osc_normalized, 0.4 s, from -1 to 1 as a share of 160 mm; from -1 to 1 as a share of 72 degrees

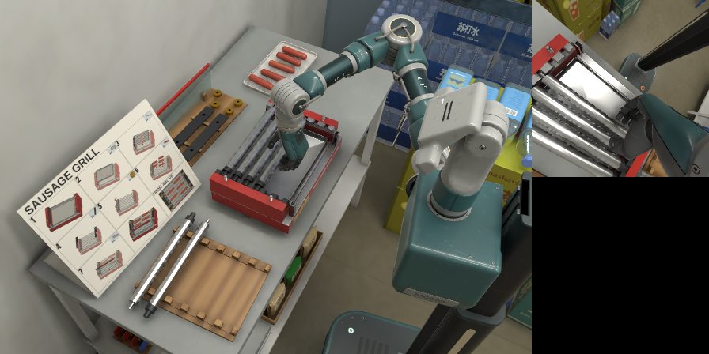R 445 -241 153, 58 -9 -81, -80 12 -58, 34, tips 15 22 124, 21 71 125, 4 71 125, -12 72 122, -27 74 110. Base. Camera 214 621 1196, 18 -58 -79, -95 -30 1

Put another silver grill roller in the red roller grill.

[0.240, 0.577, -0.009, 0.007, 0.053, 0.004, 0.29, 0.000, 0.000, 0.000, 0.000, 0.000, 0.000, 0.000, 0.000, 0.000, 0.000, 0.000, 0.000, 0.000, 0.000, 0.000, 0.000, 0.000, 0.000]
